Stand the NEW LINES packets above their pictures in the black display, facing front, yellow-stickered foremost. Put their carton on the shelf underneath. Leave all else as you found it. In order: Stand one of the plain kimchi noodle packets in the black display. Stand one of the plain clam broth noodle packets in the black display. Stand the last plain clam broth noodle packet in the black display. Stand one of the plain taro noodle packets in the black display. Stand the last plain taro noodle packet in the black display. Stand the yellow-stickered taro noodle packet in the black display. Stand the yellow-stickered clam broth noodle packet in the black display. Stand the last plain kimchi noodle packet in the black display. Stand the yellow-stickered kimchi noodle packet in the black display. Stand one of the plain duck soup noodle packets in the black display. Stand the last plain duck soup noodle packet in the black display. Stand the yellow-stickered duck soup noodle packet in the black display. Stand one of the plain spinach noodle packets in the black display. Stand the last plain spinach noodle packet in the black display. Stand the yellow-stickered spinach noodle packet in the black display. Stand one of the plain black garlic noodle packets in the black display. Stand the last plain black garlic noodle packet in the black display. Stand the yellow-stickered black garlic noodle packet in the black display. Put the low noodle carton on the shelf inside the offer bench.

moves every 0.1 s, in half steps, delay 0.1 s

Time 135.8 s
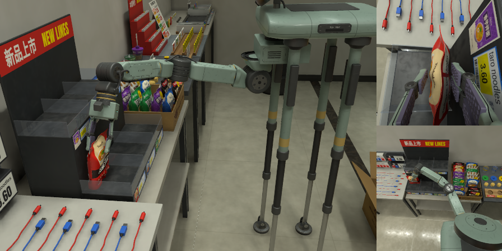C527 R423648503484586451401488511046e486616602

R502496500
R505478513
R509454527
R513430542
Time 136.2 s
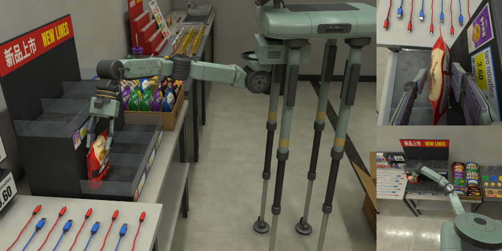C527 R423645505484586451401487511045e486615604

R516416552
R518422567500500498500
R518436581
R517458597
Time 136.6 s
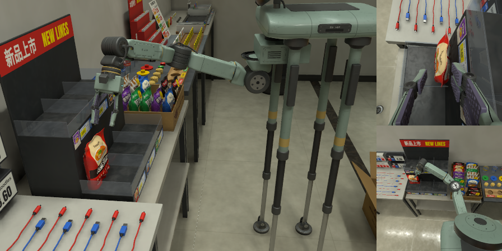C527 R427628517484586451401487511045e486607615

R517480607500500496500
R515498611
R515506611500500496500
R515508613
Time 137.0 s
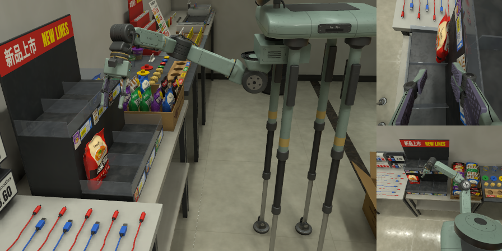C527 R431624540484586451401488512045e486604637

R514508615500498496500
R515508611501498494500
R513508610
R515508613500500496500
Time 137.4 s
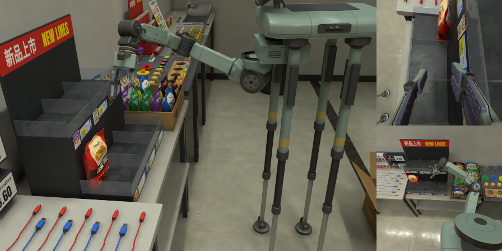C527 R434626564486586451401491511045e491607660

R515508613498500496500
R515508613
R515508611500500496500
R515508613
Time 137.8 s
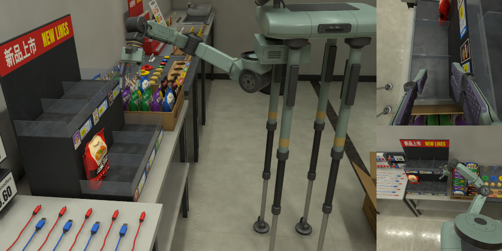C527 R438627588487586450401492512045e499611679

R513508610500500496500
R511510610500500496500
R511510610500500496500
R509510610
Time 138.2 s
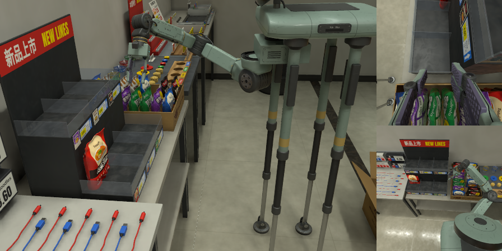C527 R441629613489586451401494512045e509616693

R506514614500500496500
R503516609
R499518611500500496500
R495520608
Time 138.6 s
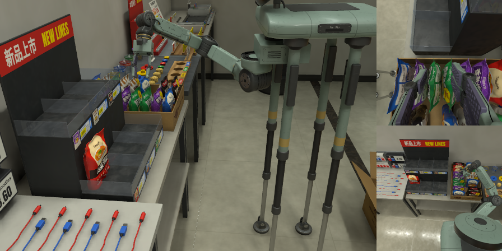C527 R443632637490586450401496512045e519621702

R493522608500500496500
R489526609
R485526605502500498500e519496510
R486526601502500498500e513484506
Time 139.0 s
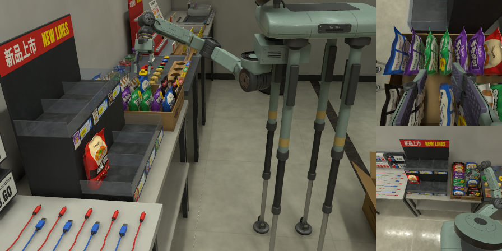C527 R441637661492586450401498512045e524625706

R486524595e508488503
R489520575500500498500
R490514549
R495510526
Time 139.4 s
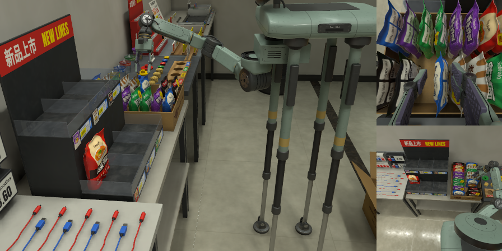C527 R439641679494586450401500512045e526624707

hold
hold
hold
R498522496
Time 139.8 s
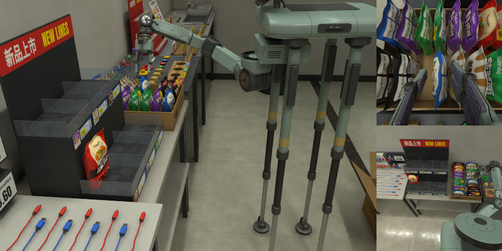C527 R438642681494586450401500512045e526624707

R499546494
R500560496
R500560500
R500554500
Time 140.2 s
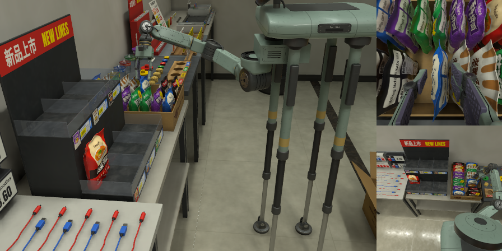C527 R438652680494586450401500512046e527629708

R500544500
R500530500
R500516500
hold
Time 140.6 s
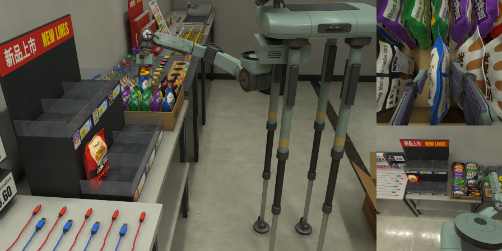C527 R438661680494586450401500512046e528635709

hold
R500500500500502500493
hold
hold
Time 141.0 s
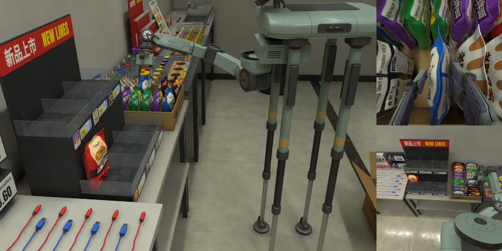C527 R438661680493586450401500513044e529635709

hold
R500496500
R500474500
R500446500
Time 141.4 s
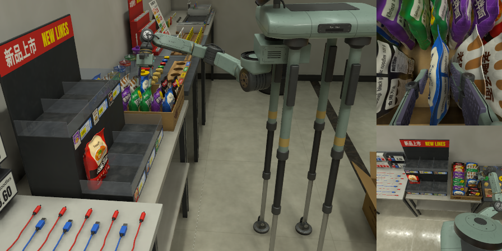C527 R438660680493586450401500513042e529635710

R500420500
R500402500
R500394500e487418478
R500388498e487412472
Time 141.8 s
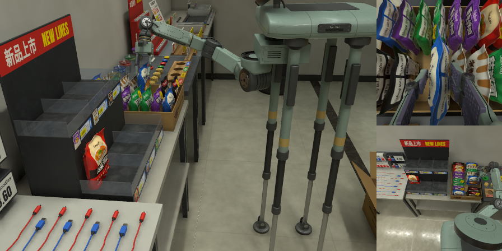C527 R438642680493586450401500513042e526626707

R503390494e482424468
R502396486
R506400468
R510416449
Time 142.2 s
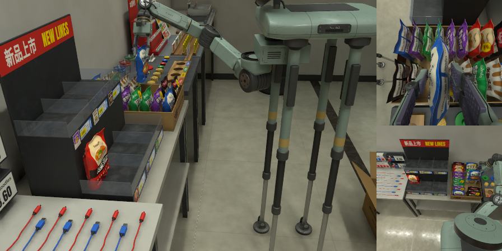C527 R439618678493586450401500513042e523609700

R515446423502498502500
R520482404
R521498394500500502500
R521500394498500504500
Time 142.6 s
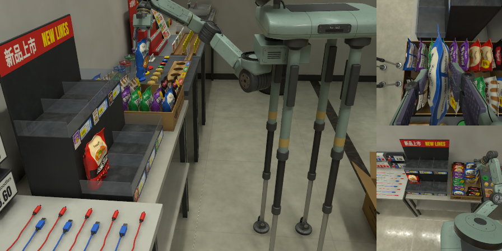C527 R442609660493587452401498512042e523603698

R517500393498500504500
R513500391
R505500388500500502500
R499500391500500504500
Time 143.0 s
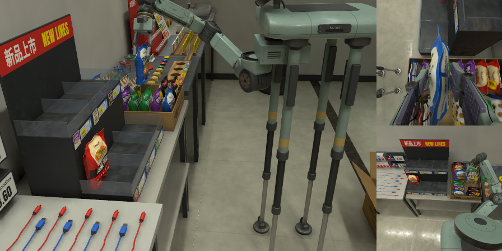C527 R445609637491587451401496512042e523602697

R495502391
R493502390e454500462
R491506392500500504500e450508460
R489514394e445518457
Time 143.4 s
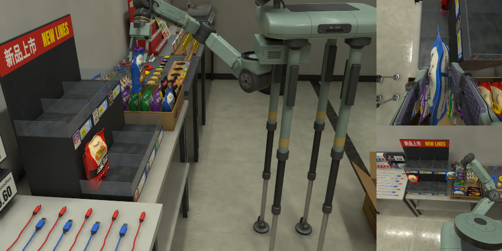C527 R444609613489587452401495512042e515600690

R489518394500500504500e447516453
R491522394
R493528394500500504500
R490532396
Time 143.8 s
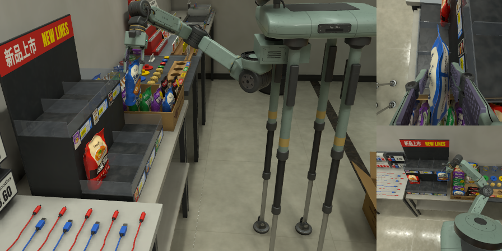C527 R441614590488587452401493512042e504602680

R488536398500502504500e455522442
R490536400e453528438
R490538398498500504500
R490538402
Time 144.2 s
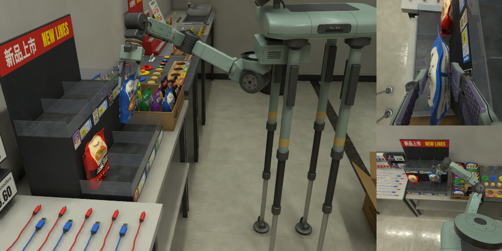C527 R439622567486587452401491512042e495605667

R491538404500500504500
R490534412
R492526431
R494518451500500502500
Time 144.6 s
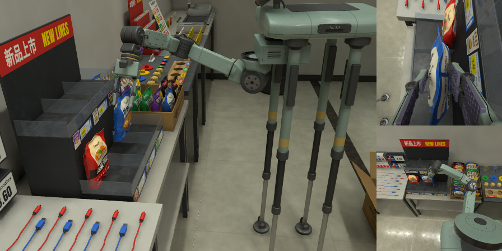C527 R437629547484586452401489512042e488607653

R495508475
hold
hold
hold
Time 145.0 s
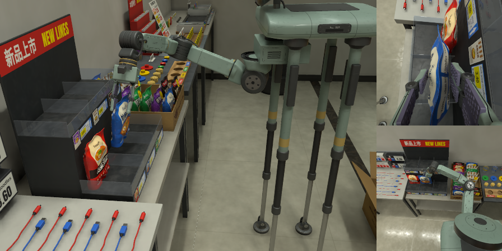C527 R436631542484586452401488512042e487607647

R496524502
R490552503
R481566504500498500500
R475564505
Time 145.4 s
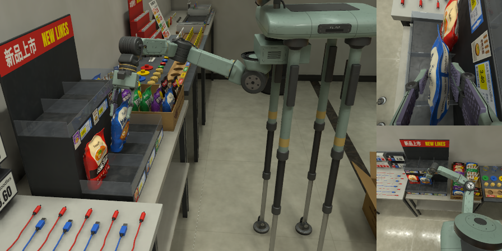C527 R435639542484586452401488512042e486610648

R469546504
R465528506
R477512503
R492506501500500502510
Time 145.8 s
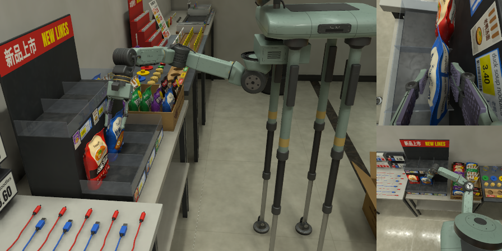C527 R428648544484586452401488511042e484616648

R500502500500500502504
hold
R500500500
R502496502
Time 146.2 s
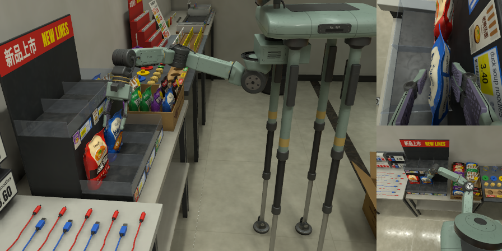C527 R428648544484586452401488511046e484616648

R505478513
R507456525
R512434538
R518422549
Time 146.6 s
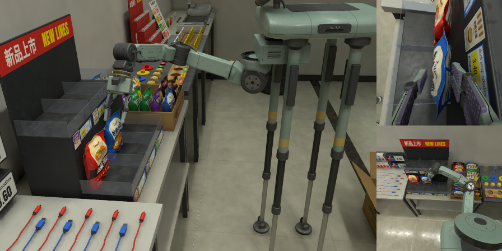C527 R429641547483586452401487511046e485614650

R523424561
R531436574500500498500
R540464583500500496500
R548490590501500494500
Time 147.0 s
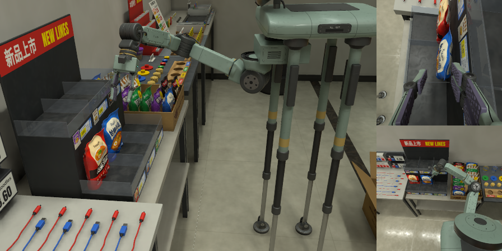C527 R436626564484586452401488512046e492607664

R549510591
R551520591499500494500
R551524591
R552526589501498494500
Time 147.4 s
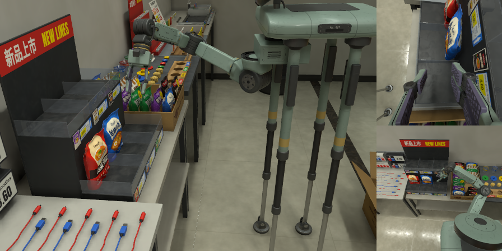C527 R446628581486586451401491512046e500610679

R553526591501498494500
R553524593499500494500
R549524593501500494500
R547526592501500494500
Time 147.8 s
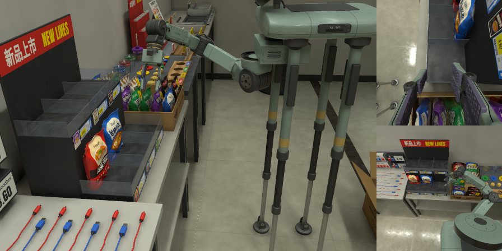C527 R458633601488586451401494512046e512617695

R545526592501500494500
R543524594501500494500
R537524593501500494500
R530522586501500494500
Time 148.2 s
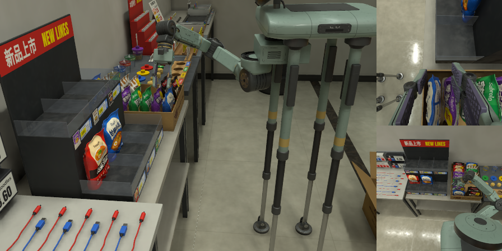C527 R468638621491586451401497513046e527626708

R520518571
R514514554500498496500
R507508529
R501502508500500498500
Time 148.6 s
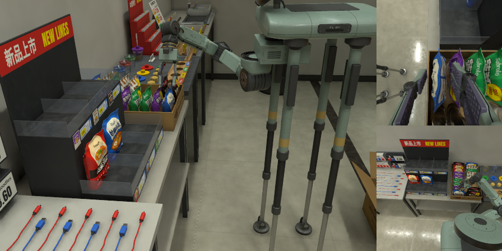C527 R472642635493586450401499512046e538632714

hold
hold
R498524496
R501546494
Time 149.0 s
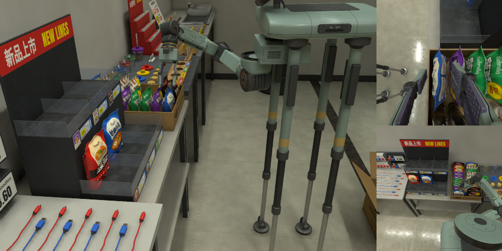C527 R472642635494587450401500513046e539633714

R500560496
R500560498
R500556498
R500544500
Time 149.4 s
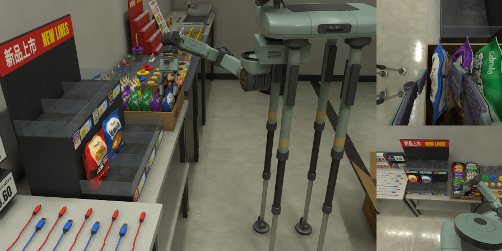C527 R472655634494587450401500512046e540640714

R500530502
R500516502
hold
hold
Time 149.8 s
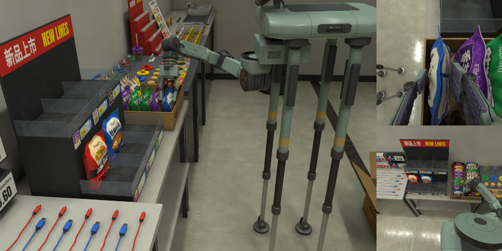C527 R472661634494587450401500513046e542644715

R500500498500500500493
hold
hold
R500500500
R500496500
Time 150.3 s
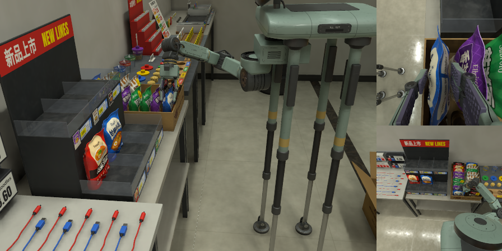C527 R472661634494587450401500513042e542644715

R500474500
R500448500
R500422502
R500408500
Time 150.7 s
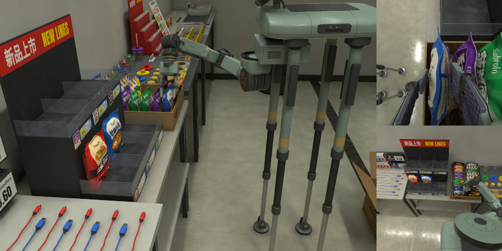C527 R472655634494587451401500513042e540641714

R500398500
R498398496
R493404475
R484414450
